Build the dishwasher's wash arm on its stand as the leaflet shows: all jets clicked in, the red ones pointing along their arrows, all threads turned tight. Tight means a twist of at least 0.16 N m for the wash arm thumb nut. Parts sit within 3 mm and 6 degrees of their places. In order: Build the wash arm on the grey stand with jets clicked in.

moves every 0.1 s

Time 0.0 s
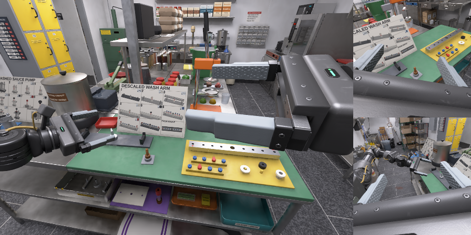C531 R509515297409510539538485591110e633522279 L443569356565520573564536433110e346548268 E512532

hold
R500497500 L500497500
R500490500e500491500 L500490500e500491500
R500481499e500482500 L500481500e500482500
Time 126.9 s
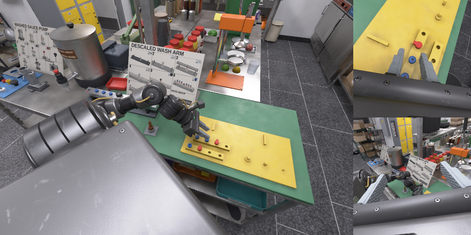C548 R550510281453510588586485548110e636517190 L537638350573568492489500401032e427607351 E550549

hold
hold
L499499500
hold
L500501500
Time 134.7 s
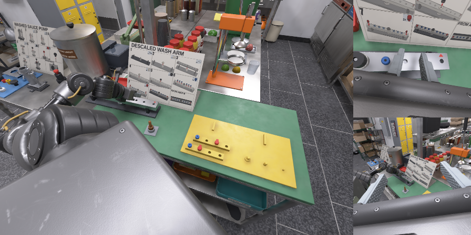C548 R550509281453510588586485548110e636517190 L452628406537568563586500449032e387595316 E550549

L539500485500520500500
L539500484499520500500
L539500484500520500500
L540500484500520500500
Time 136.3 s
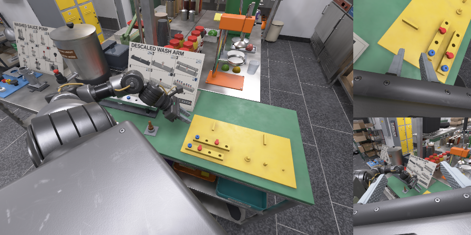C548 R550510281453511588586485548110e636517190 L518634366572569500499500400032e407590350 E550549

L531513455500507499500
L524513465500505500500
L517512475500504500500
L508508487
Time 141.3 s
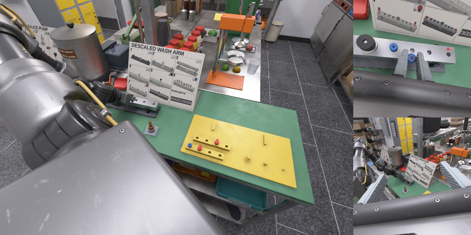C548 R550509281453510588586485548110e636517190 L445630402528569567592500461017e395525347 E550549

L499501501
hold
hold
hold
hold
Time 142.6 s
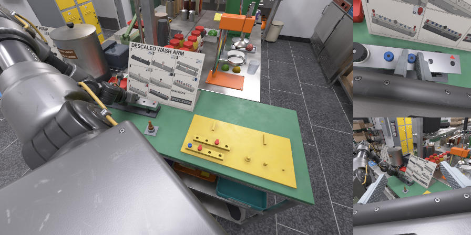C548 R550509281453510588586485548110e636517190 L448635408528569567592500461017e397532351 E550549

L500510500
L500513499
hold
hold
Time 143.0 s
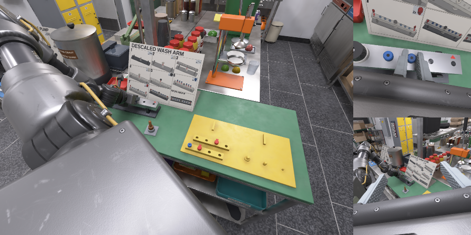C548 R550509281453510588586485548110e636517191 L448636409529567569592500461017e397534353 E550549

hold
L500508499
L500503499
L500499500
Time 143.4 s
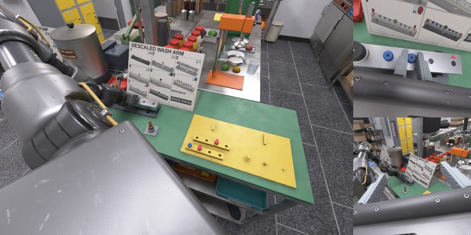C548 R550509281453510588586485548110e636517190 L448636408528568568592500461017e397533352 E550549

L500495500
L500494499
hold
hold
L501496499501500500514
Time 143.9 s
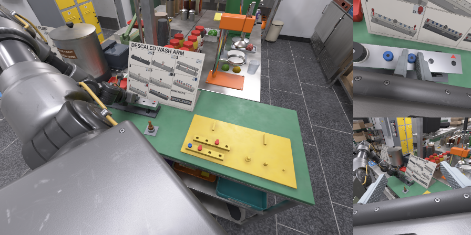C549 R550509281453511588586485548110e636516190 L448635408528569566592500461017e397532350 E550549

hold
hold
hold
hold
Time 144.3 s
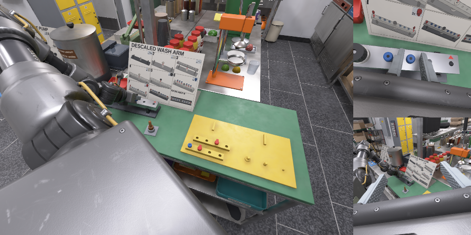C548 R550509281453510588586485548110e636517190 L448634408528568567592500461031e397531351 E550549

hold
L500500500
L500492500
L504484498500502500500
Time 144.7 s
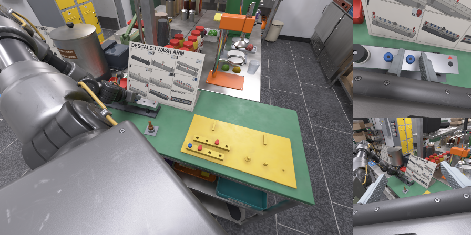C548 R550509281453511588586485548110e636517190 L449632408529569567592500461031e397530350 E550549

L519482492500509500500
L537487486500516500500
L548494482500521500500
L552498481500523500500
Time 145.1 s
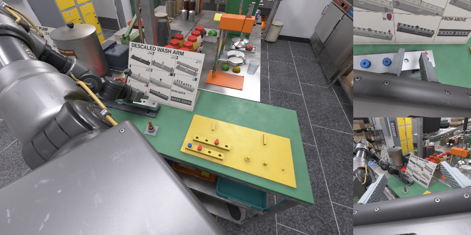C548 R550509281453510588586485548110e636517191 L463628403543569559581501441031e396528350 E550549

L553500479500524499500
L553500478500524499500
L551501476500524499500
L549501475500524500500
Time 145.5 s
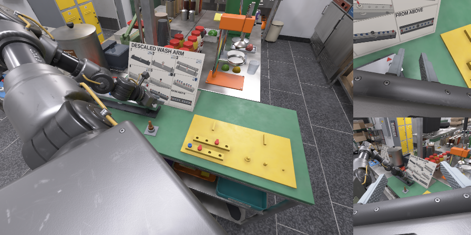C548 R550509281453510588586485548110e636517190 L484628393560568542557500418031e399534354 E550549

L547502473500524500500
L546502471500524500500
L544503469500524500500
L541503466499525500500
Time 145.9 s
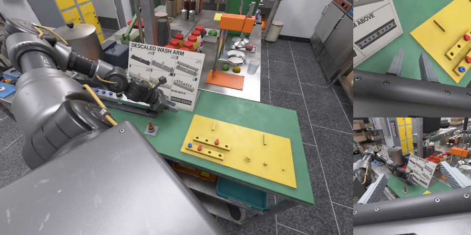C548 R550509281453511588586485548110e636517190 L503629381570568520526501404031e403543358 E550549

L537505462499524500500
L532506457500524500500
L524509450500523501500
L516510446500523501500
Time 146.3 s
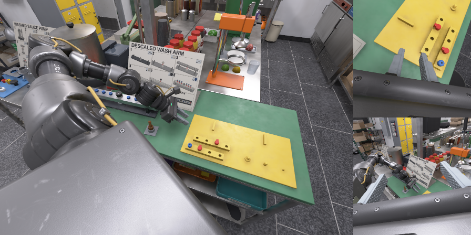C548 R550509281453511588586485548110e636516190 L514632363572569495493500400031e408554362 E550549

L511511444500521501500
L508512446500520501500
L506513457499515501500
L504513470499511500500
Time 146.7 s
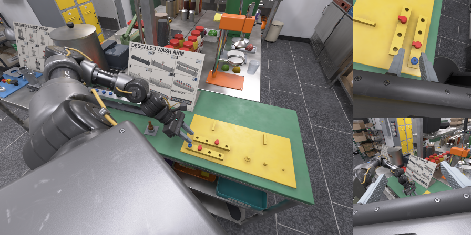C548 R550509281453510588586485548110e636517190 L518637344568569478469500405031e412562364 E550549

L501509486
L500504495500502500500
hold
L500499500
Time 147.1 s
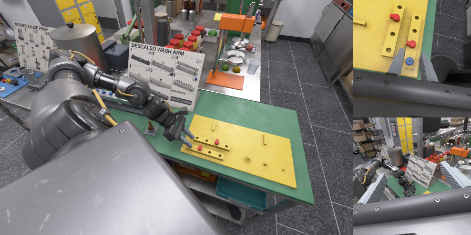C548 R550509281453510588586485548110e636517190 L518639341568569476466500406031e414565364 E550549

hold
hold
L500507500e504500502
L499515500e504505501
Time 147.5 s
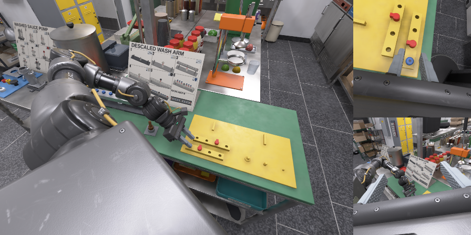C548 R550509281453510588586485548110e636517190 L518641341568569476466500406031e414565365 E550549

L500518500
L499516499
L500509500
hold
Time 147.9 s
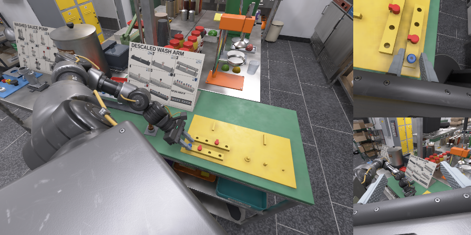C548 R550510281453511588586485548110e636517190 L518646341568569476466500406031e415568364 E550549

hold
L500500500
hold
L500500500500500500469
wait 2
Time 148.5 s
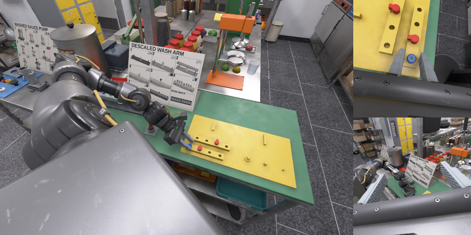C548 R550510281453510588586485548110e636517190 L518646341568569476466500406023e415568365 E550549

hold
hold
hold
L500495501
L499486501
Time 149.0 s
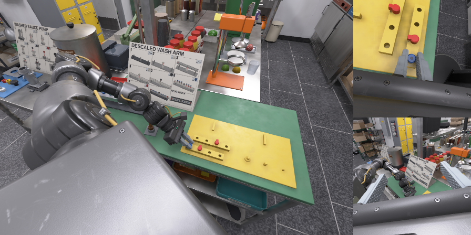C548 R550510281453510588586485548110e636517190 L518646341568569476466500406017e415568365 E550549

L498479511500503500500
L496477527500507500500
L493478543500509499500
L490481551499509499500
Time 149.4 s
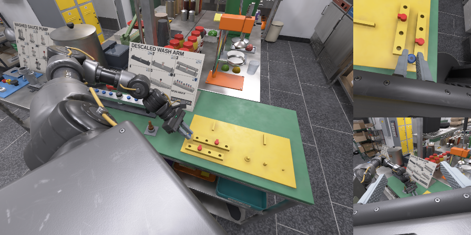C548 R550510281453510588586485548110e636517191 L516637351566569471459500409017e413562365 E550549

L485484553
L479486552500499500500
L472487549500491500500
L467490543500483500500
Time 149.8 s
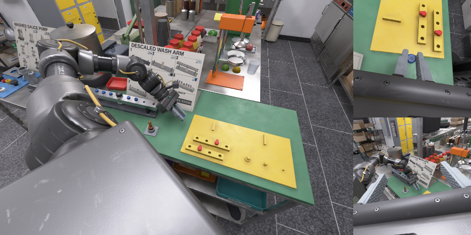C548 R550510281453511588586485548110e636517190 L508631371567568470459500409017e411556364 E550549

L464492536500477500500
L465495528501475500500
L467496522501475500500
L469498517500475500500e484474484
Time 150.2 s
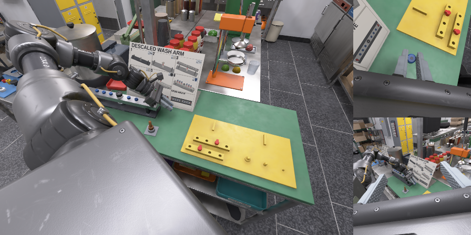C548 R550510281453510588586485548110e636517190 L494629384572569493491500400017e402543358 E550549

L469499515500474500500e484478483
L470499513500474500500e487481485
L470500512500475500500
L470500511500475500500
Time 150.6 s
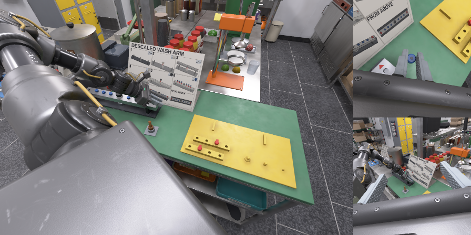C548 R550509281453510588586485548110e636517190 L483628389571569516522499402017e397534351 E550549

L470501510500475500500
L471500510500475501500
L471500511500475501500
L470500511500475501500
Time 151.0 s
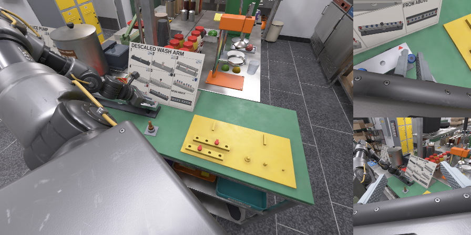C548 R550510281453510588586485548110e636517190 L470628394559569542558499419017e394530348 E550549

L471500510501476500500
L472501510501477500500
L475503509500479500500
L480506507500483500500
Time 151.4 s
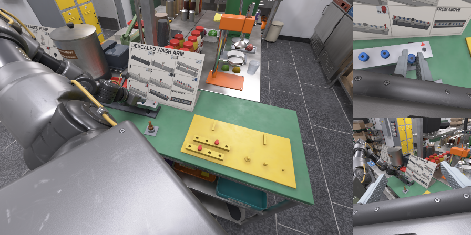C548 R550510281453510588586485548110e636517190 L458629398543569558581500441017e394529346 E550549

L488506504500489501500
L495503502
hold
hold
hold
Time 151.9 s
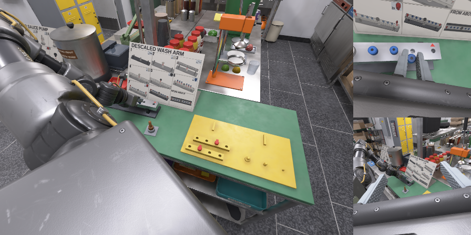C548 R550510281453510588586485548110e636517190 L455630399536569562586500449017e394530347 E550549

L505500506
L510502513
L512505515
L509507511
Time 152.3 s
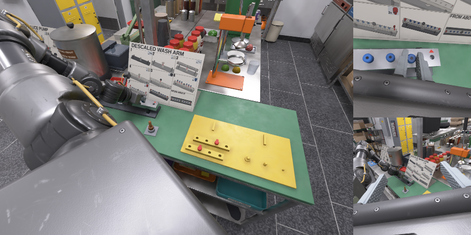C548 R550510281453510588586485548110e636517190 L458632404536570562586500449017e395532349 E550549

L505509506
L502511501
L499511499
L500510499
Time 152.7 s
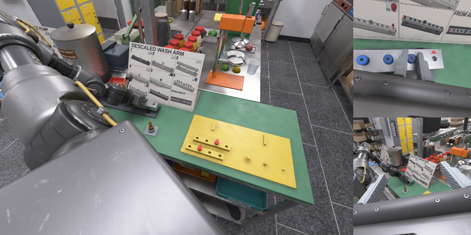C548 R550510281453510588586485548110e636517190 L459635405536569562586500449017e396536351 E550549

L500510499
L500513499
hold
hold
hold
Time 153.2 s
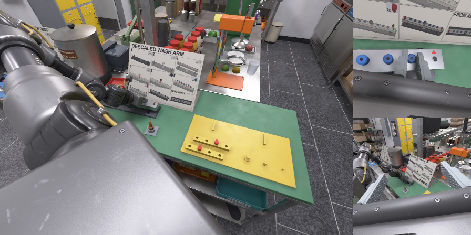C548 R550510281453510588586485548110e636517191 L459636406537567564586501450017e397537353 E550549

L500508499
L500504499
L500499499
L500495499
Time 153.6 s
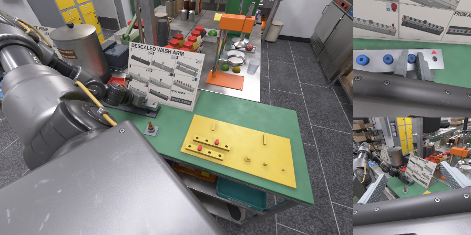C548 R550510281453510588586485548110e636517190 L459636405536569563586500450017e396536351 E550549

hold
hold
hold
hold
L501496499500500500523
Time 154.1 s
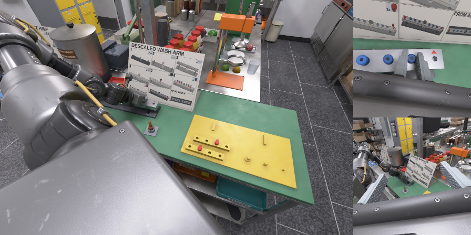C548 R550510281453511588586485548110e636517190 L459635405536570562586500449017e396535351 E550549

hold
L500497499
hold
L500500500
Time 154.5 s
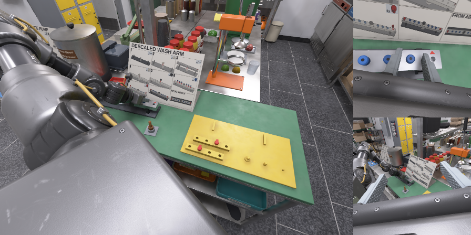C548 R550510281453510588586485548110e636517191 L459634405536570562586500449040e396535351 E550549

L501492500
L505484498499502501500
L519483491496508503500
L536488484492514505500
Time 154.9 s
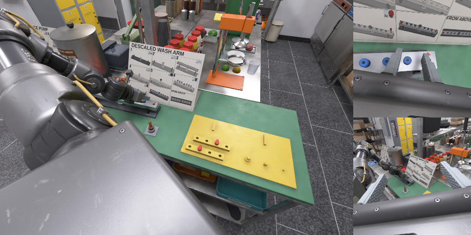C548 R550510281453511588586485548110e636517190 L463630403538571559584500446040e396531349 E550549

L546495480490518508500
L550500479489520509500
L553502478490521510500
L554502476491522510500
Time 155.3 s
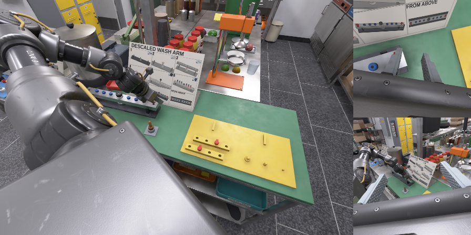C548 R550510281453510588586485548110e636517190 L482628395542583537566500425040e400538356 E550549

L553502473492522510500
L553503471493523510500
L553503470495523510500e553551530
L553504470497523508500e559545526
